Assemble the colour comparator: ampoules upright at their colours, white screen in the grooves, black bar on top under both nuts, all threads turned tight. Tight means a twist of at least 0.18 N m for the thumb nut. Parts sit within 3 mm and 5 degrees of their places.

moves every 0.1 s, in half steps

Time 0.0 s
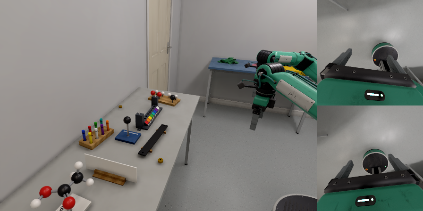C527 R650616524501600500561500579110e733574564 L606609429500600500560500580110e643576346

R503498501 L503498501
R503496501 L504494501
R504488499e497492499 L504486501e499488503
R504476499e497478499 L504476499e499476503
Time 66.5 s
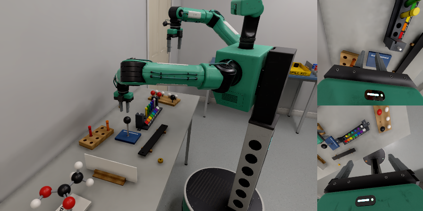C527 R528564577501600500560500580110e600519635 L448651523501600500595500468032e478560441

L399504429e504516480
L413504437e501514491
L430502450e499512498
L458500470
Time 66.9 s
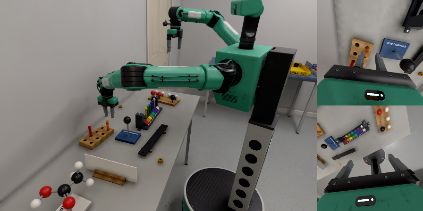C527 R528565577501600500560500580110e600519635 L430652510501600500595500468032e479563437

hold
L502498499
hold
L503498501500500500500
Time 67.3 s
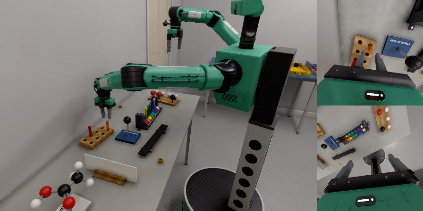C527 R528564577501600500560500580110e600518635 L427652507500600500595500468032e479563437

hold
hold
L504528499
L503556497
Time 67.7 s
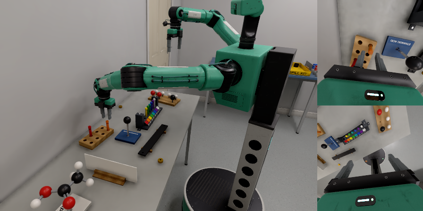C527 R528564577501600500560500580110e600518635 L426653507500600500595500468032e479564438

L503564497
L502550499e495518521
L502528499e494512519
L503504501500500500500
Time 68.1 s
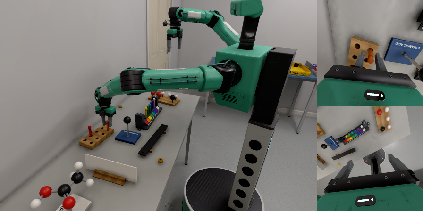C527 R528565577501600500560500580110e600519635 L426666507500600500595500468032e478569440

L504496501
hold
L502498499500500500480
hold
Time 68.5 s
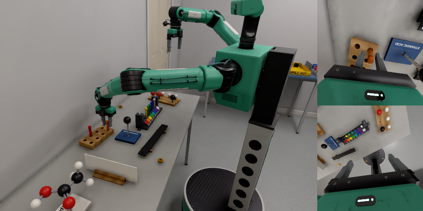C527 R528564577501600500560500580110e600519635 L427666507501600500595499468032e478569441

hold
hold
L504490501
L504466501
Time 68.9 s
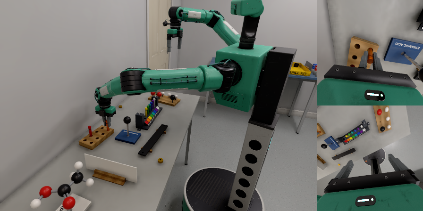C527 R528564577501600500560500580110e600519635 L427665507501600500595499468016e478569440

L505436502
L518414511e506464487
L539406522e507456489
L569420542
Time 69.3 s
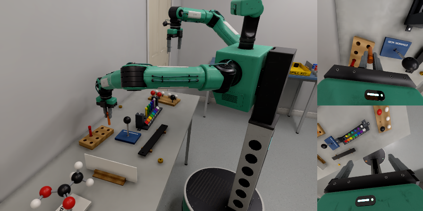C527 R528564577501600500560500580110e600519635 L430649509500600500595500468016e480561436

L594442557
L604456564
L607458565500500500500e496474527
L607460565e496472531
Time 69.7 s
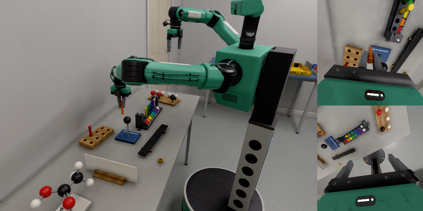C527 R528564577501600500560500580110e600519635 L451639522500600500595500468016e480556438

L609464564e495472540
L609478566e492478551
L604496564e490488563
L583534550e488506557
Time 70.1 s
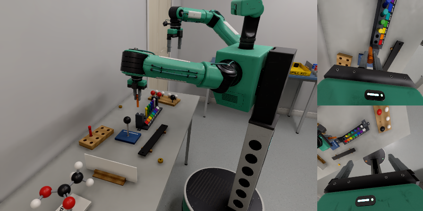C527 R528564577501600500560500580110e600519635 L473634536500600500595500468016e479551448

L556566534e487524549
L529574516e490532537
L510562505
L503536501
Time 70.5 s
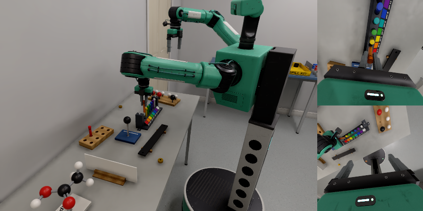C527 R528564577501600500560500580110e600519635 L481649541501600500595499468016e476556455

hold
hold
L502496499
L502500499
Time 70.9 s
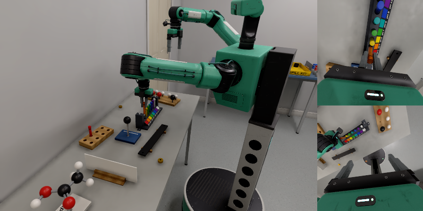C527 R528564577501600500560500580110e600519635 L481650541501600500595499468016e476557456

L502512495
L504524492501500502500
L504528494
L504526499
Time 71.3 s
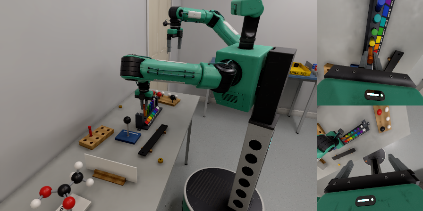C527 R528564577501600500560500580110e600519635 L481655540500600500595500468016e476559456

L503524501
L504526501
L502530499e498512518
L502532499
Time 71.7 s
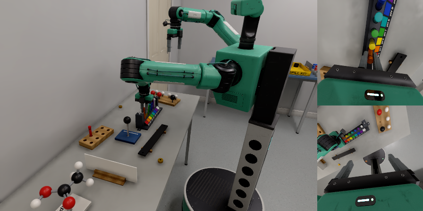C527 R528564577501600500560500580110e600519635 L481661540500600500595500468016e475562458

L502522499
hold
hold
hold
hold
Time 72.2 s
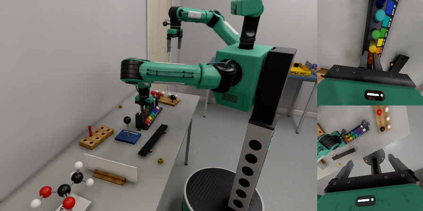C527 R528564577501600500560500580110e600519635 L481664540500600500595500468016e475563458

L503498501500500500516
hold
hold
hold
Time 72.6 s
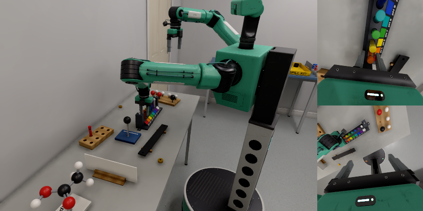C527 R528564577501600500560500580110e600519635 L481664540500600500595500468032e475563458

L504492499
L502470499
L497444497
L480428486
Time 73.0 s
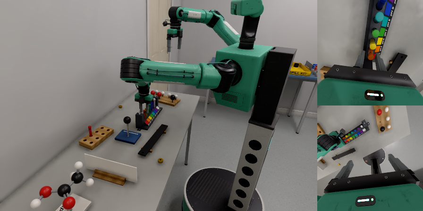C527 R528564577501600500560500580110e600519635 L480658540500600500595500468032e476561456

L459426472e509468459
L433446453
L412468441
L402490436
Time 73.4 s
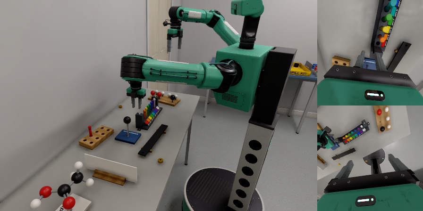C527 R528564577501600500560500580110e600519635 L467647531500600501595500468032e478557444

L400500437e508510461
L402506436e505512473
L403506438e504510482
L402508436
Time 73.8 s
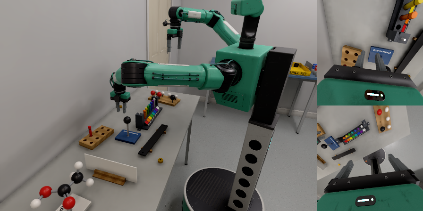C527 R528564577501600500560500580110e600519635 L447648518501600501595500468032e480559436

L402506436
L402506436
L405508438e493516515
L403506438498500501500e493512523
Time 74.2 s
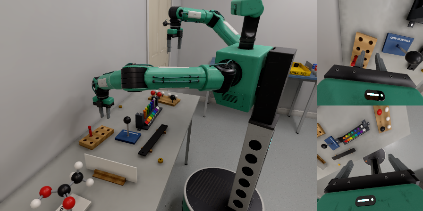C527 R528564577501600500560500580110e600519635 L423650503501600501595500468032e480563435

L408506441e490520531
L427504453e490522531
L449504469e494520525
L475500483e494514519
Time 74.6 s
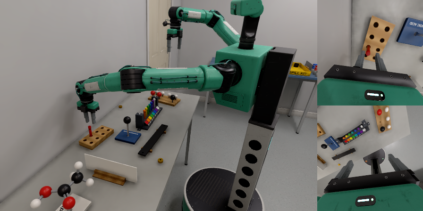C527 R528564577501600500560500580110e600519635 L406652492501600500595499468032e478567440

Le498504511
hold
hold
hold
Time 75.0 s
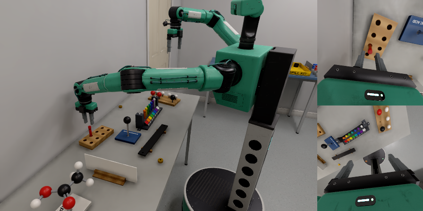C527 R528564577501600500560500580110e600519635 L405652491500600500595500468032e478567440

hold
L501528497
L501558497502500499500
L501566497
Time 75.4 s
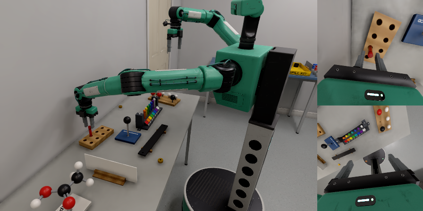C527 R528564577501600500560500580110e600519635 L405660491501600501595499468032e478570442

L502552499
L502526499
hold
L504496501
